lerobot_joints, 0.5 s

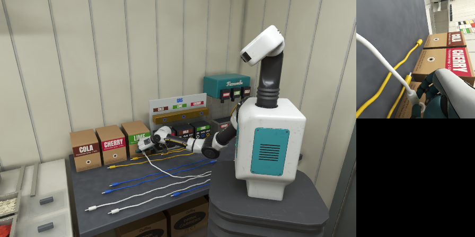R joints 26 27 69 30 -44 -62, 609 -488 47, 39 -53 -76, 80 59 0, 2, tips 15 36 106, 18 60 108, 6 45 63, -10 43 55, -22 42 51. Torso joints 390. Base. Camera 134 723 753, 19 -92 -35, -98 -20 0
{"j1.pos": 26.1, "j2.pos": 26.9, "j3.pos": 68.9, "j4.pos": 29.8, "j5.pos": -43.6, "j6.pos": -62.3, "grip.pos": 2, "thumb_x.pos": 14.7, "thumb_y.pos": 35.8, "thumb_z.pos": 105.8, "index_x.pos": 18.1, "index_y.pos": 60.0, "index_z.pos": 107.8, "middle_x.pos": 6.2, "middle_y.pos": 45.3, "middle_z.pos": 62.6, "ring_x.pos": -10.3, "ring_y.pos": 43.0, "ring_z.pos": 55.5, "little_x.pos": -22.0, "little_y.pos": 41.8, "little_z.pos": 50.6, "t1.pos": 390.4, "forward.pos": 0.0, "left.pos": 0.0, "turn_left.pos": 0.0}

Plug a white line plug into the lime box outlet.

{"j1.pos": 18.8, "j2.pos": 24.3, "j3.pos": 79.7, "j4.pos": 22.9, "j5.pos": -45.7, "j6.pos": -54.9, "grip.pos": 0, "thumb_x.pos": 16.5, "thumb_y.pos": 44.2, "thumb_z.pos": 101.4, "index_x.pos": 19.0, "index_y.pos": 53.8, "index_z.pos": 105.3, "middle_x.pos": 6.2, "middle_y.pos": 44.6, "middle_z.pos": 62.8, "ring_x.pos": -10.7, "ring_y.pos": 43.1, "ring_z.pos": 56.0, "little_x.pos": -21.6, "little_y.pos": 41.9, "little_z.pos": 50.9, "t1.pos": 390.4, "forward.pos": 0.0, "left.pos": 0.0, "turn_left.pos": 0.0}
